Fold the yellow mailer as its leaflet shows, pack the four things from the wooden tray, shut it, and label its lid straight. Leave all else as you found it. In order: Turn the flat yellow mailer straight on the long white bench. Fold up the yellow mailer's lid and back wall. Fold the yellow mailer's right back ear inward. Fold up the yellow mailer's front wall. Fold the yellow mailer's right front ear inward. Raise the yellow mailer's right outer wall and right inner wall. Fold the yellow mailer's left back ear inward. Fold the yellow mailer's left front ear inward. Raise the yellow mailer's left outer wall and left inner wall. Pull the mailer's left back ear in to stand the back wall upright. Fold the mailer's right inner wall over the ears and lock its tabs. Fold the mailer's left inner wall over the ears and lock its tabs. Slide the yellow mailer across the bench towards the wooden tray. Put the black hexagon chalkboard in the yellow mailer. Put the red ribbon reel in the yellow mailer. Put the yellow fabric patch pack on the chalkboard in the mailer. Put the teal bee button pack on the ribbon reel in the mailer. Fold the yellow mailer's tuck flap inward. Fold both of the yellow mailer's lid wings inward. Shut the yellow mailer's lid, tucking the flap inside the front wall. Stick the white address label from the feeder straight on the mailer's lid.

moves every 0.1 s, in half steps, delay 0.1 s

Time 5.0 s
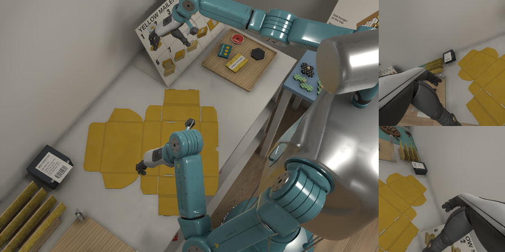C562 R484799496518598500402518503096t515488623i521606624m504606625e566746472 L481799381517598500598483498096t515512623i521394624m504394625e511780316

hold
hold
hold
hold
R500504500 L500502500
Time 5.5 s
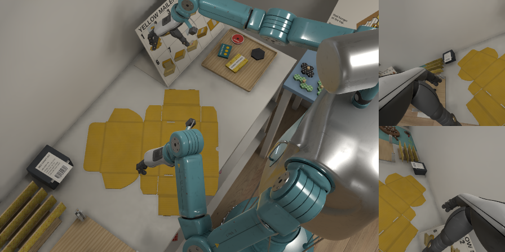C562 R484799496517598500402517503096t515488623i521606624m504606625e566746472 L481799381517598500598483497096t515512623i521394624m504394625e511780316

R500512500e498510498 L500510500e500510500
R500520500e498524498 L498520500e500520500
R500530500e500536500 L498530500e498530502
R500536500e500544502 L500536500e496536499
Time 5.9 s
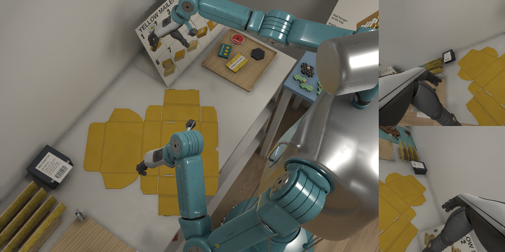C562 R484802496517598500402517503096t515488623i521606624m504606625e566751472 L481802381517598500598483497096t515512623i521394624m504394625e511784316

R500546500e500550502 L500544500e496540497
R500552500e498550500 L500552500e499542496
R500550500e498550500 L500550500e499542496
R498544500e500548502 L500544500e496540497
